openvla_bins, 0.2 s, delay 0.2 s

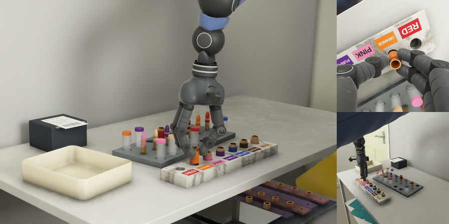R 68 87 1362, -9 97 21, -95 -3 -31, 11, tips 0 -17 176, 15 16 178, -15 17 178. Camera 472, 2 -97 -24

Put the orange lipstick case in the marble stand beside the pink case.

128 134 129 128 128 128 0 128 126 129 128 129 128 128 130 128
